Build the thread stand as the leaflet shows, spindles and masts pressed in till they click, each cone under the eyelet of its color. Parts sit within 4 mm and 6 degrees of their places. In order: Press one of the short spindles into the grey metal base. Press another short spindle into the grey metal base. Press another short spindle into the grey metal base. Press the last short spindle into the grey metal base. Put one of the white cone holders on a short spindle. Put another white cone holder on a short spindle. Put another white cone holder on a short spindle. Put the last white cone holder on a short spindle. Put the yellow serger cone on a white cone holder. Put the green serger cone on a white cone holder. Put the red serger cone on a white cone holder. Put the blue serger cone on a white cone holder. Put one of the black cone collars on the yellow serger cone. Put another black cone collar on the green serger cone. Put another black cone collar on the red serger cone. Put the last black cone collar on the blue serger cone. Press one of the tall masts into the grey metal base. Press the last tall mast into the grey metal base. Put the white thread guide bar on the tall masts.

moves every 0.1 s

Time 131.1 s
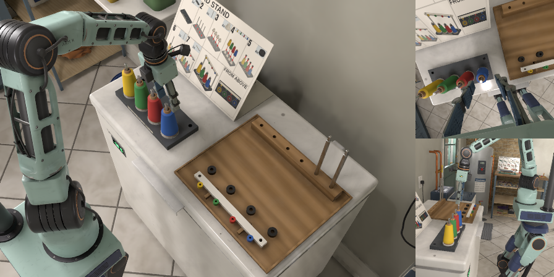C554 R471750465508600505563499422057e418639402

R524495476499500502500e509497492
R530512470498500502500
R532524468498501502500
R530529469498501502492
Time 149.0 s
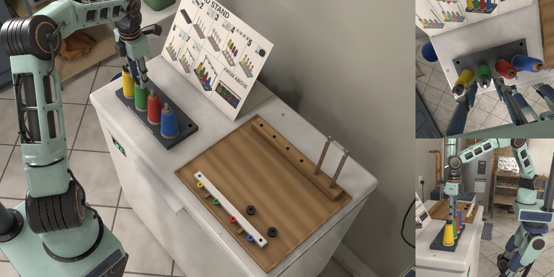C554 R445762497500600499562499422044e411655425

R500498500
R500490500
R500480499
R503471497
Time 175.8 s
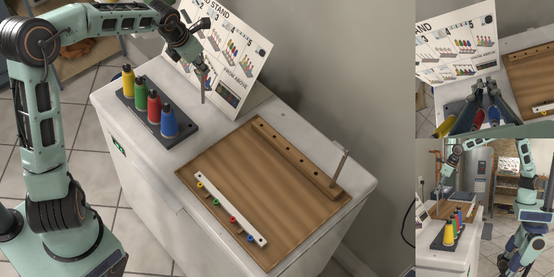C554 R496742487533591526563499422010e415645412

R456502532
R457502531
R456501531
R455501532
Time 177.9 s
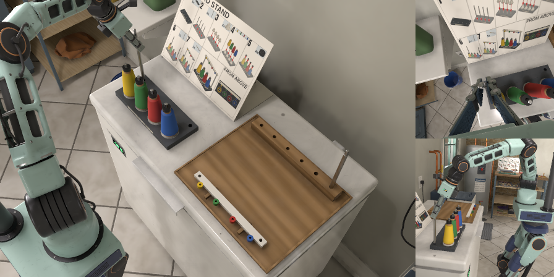C554 R443754526533591526563499422010e390665429

R500505500
R500506500
R500505500
R500504500
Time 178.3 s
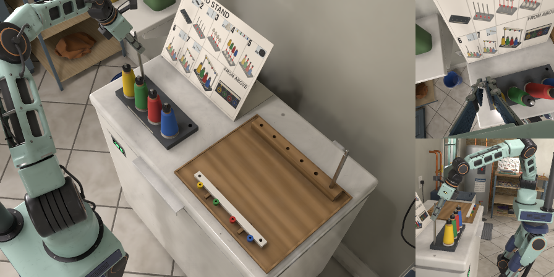C554 R443756526533591526563499422010e390666430

R500504500
hold
hold
hold
R500502500
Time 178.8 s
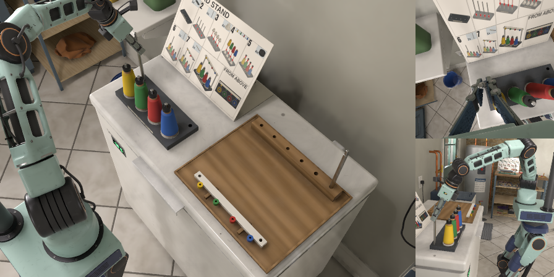C554 R443757526533591526563499422010e390666430

R500505500
R500508500
R500509500
R500509499
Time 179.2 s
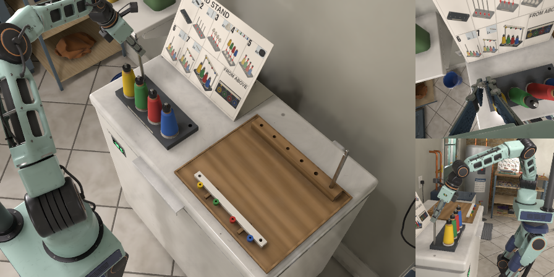C554 R443759526533591526563500422011e390667431

R500512499
hold
hold
R500506500
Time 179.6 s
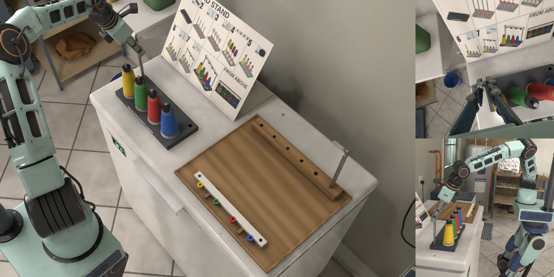C554 R443760526533590527563500422010e390667431

R500501500
R500499500
R500497500
hold
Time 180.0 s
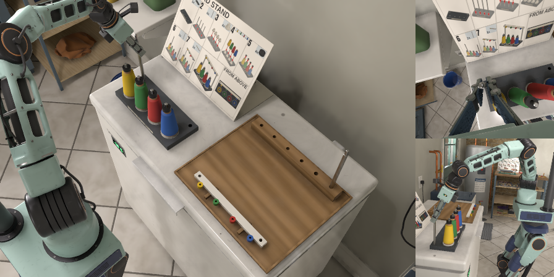C554 R443760526533591526563500422011e390667431

hold
R500498500500500500521
R500499500
hold
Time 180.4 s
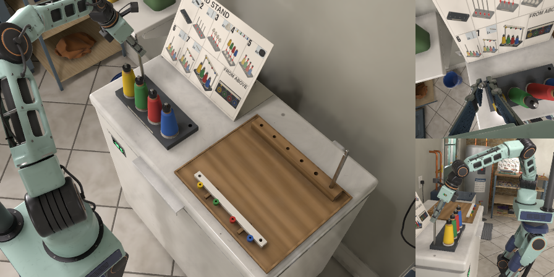C554 R443759526533591526563500422013e390667431

R499500499
R499492499
R500479499e498495495
R500464500
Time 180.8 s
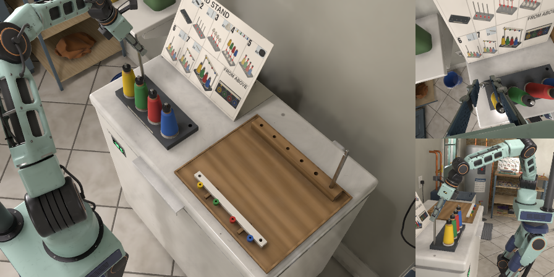C554 R443755526533591526563500422032e390666429

R500454500
R503452498
R507458495
R517470487
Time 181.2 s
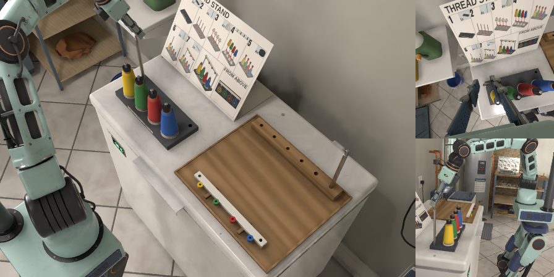C554 R444735525533591526563500422032e392659425

R529482478
R539491472
R543496468
R544499467e513485485
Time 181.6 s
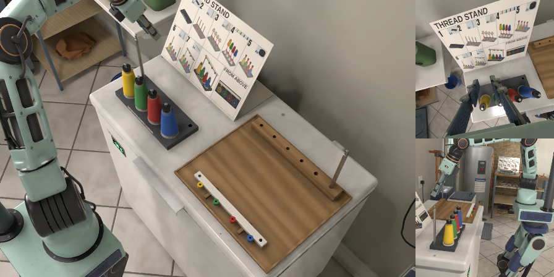C554 R460730513533591526563500422032e399651417

R542499468500500500504e513487487
R543498468e517487486
R544498467e519488487
R544498467499501499500e519490488
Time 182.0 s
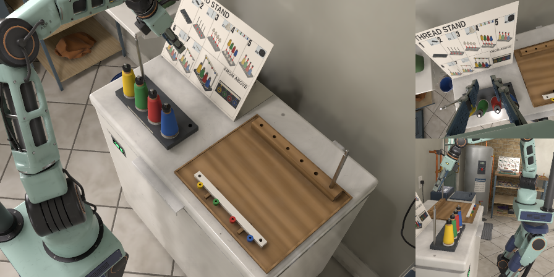C554 R476730501532591527563500422036e406645411

R543498468e519491489
R543499467e520492489
R544499467500500500500e520493490
R543498468
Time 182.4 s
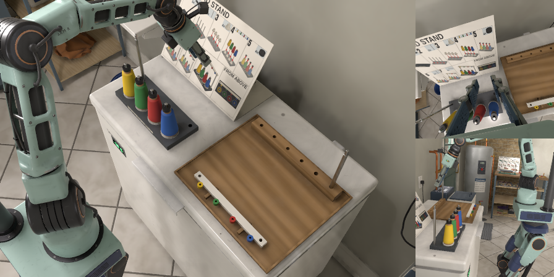C554 R495729486533591526563500422036e415642406

R543498468
R544498467
R543499468
R543498468
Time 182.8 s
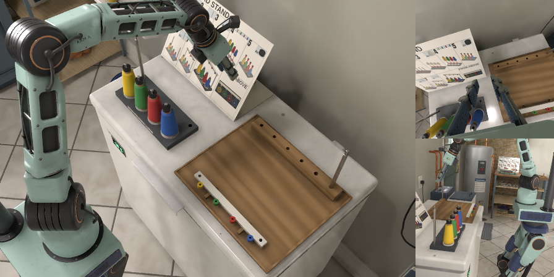C554 R514728472533591526563500422036e425640403

R543498468
R543498467e521504500
R542499468e522505501
R543498468e525506500
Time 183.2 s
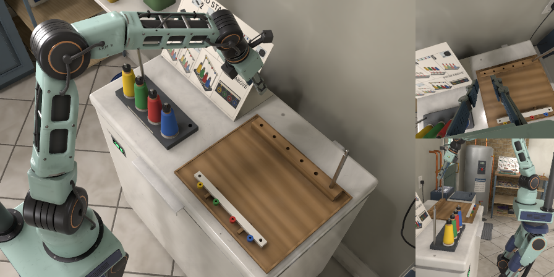C554 R535727456533591526563500422036e435642403

R543499467e527507500
R544499467e529509499
R543499468e530510499
R543499467e531512498
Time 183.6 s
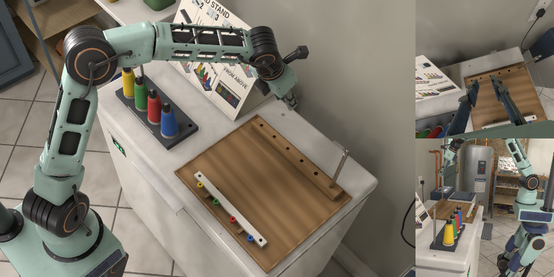C554 R554727442532591526563500422036e448646403

R543498467
R543498467
R542498468
R543499468
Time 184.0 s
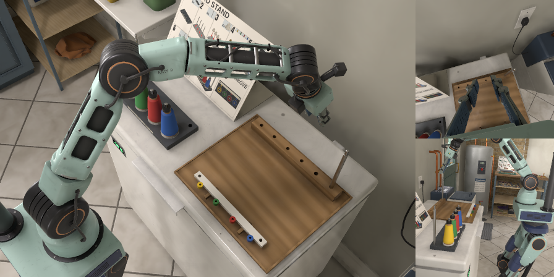C554 R572726428532591526563500422036e463653400

R543500468
R539506470
R532511475
R520516485
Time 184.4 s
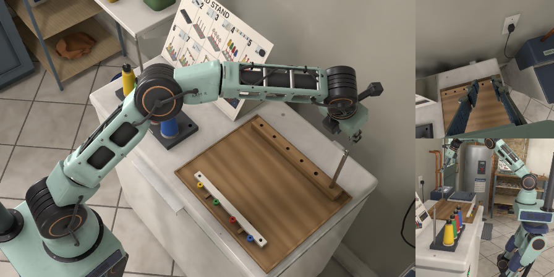C554 R588728416532591526563500422036e479663394

R510519493e508510501
R503514499
R500508500
hold
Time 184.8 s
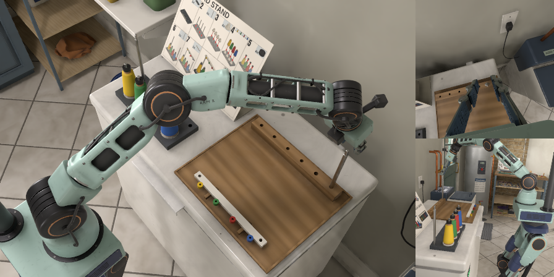C554 R592734413533591527563500422036e481666394

R500501500
hold
hold
hold
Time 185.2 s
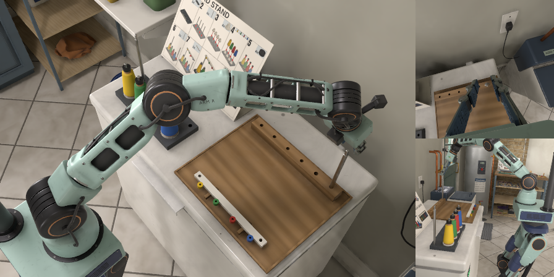C554 R592735413533591526563500422036e481666394

R500509500
R500519500
R500530500
R500536500
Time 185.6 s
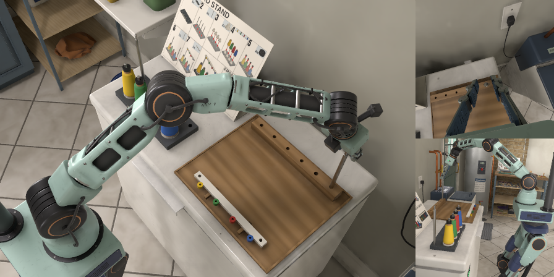C554 R592744413533591526563500422036e482667395

R500537500
R500535500500500500488
R500528500
R500518499500500500465
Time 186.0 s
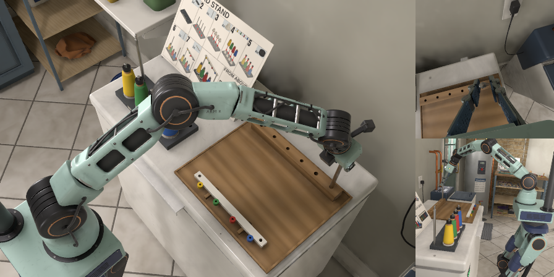C554 R592758413533591526563500422019e484670396

R500509500
R500503500
R500503500
hold
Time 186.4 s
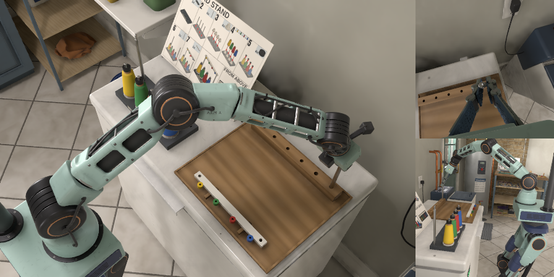C554 R592759413533591527563500422011e484671395

hold
R500493500
R499481500
R499465501e493491501
R497458502e491489501
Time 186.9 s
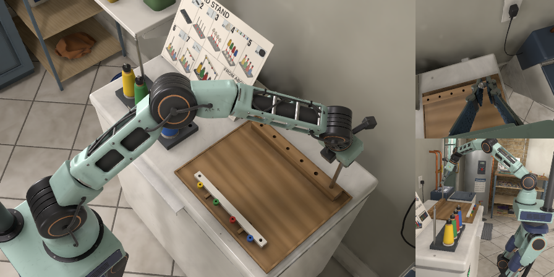C554 R592751413533591527563500422011e483669395

R489464507e486484503
R479475511
R467486519
R458495525
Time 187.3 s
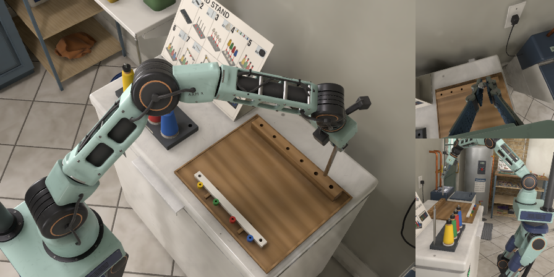C554 R583739418533590527563500422011e473660398

R454500527
R454501526
R453502526
R452502527e463483505
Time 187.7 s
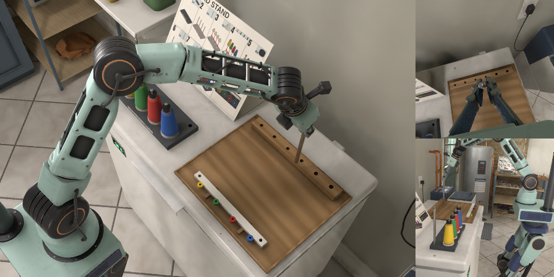C554 R562740430534590527563500422010e456649400

R453502527e464486504
R454502526e466487501
R454501526
R453501527
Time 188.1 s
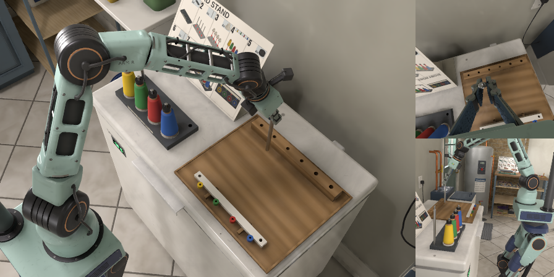C554 R542741441533590527563500422010e441643401

R453502527
R454502527
R453501527
R452502527
